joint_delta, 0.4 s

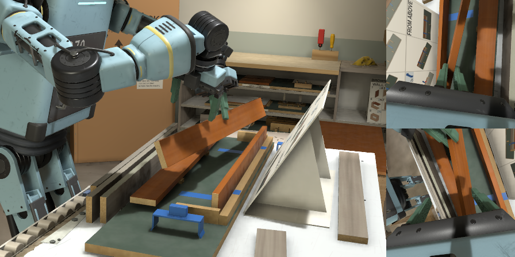R joints 77 34 -57 94 -87 100 -21, 452 -133 216, -22 36 -91, 94 -16 -29, 97. L joints 77 26 -73 103 -120 71 -32, 491 8 166, 30 -41 -86, -91 16 -39, 15. Torso joints 500. Base. Camera 799 -1407 494, -25 94 -25, 96 27 5

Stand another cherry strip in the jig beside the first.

R499596513653435479460512 L542429517335619582490485 B500500500
